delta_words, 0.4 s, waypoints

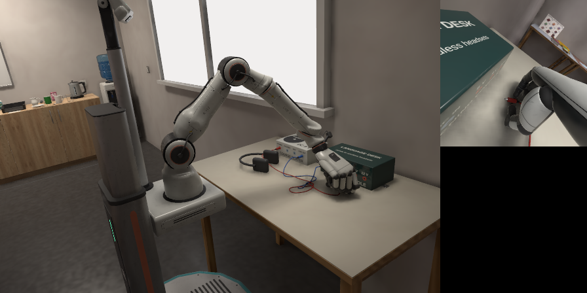R 433 663 1146, 5 100 3, 58 0 -82, 10, tips 24 44 154, 25 88 156, 9 62 102, -14 57 91, -30 55 84. Base. Camera 660, -4 34 94, 99 10 0

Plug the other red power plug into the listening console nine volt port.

R right 2 down 1 near 1 ccw 8 open 2t501499501i499503502m500500503r500500503l500500500 B500500500
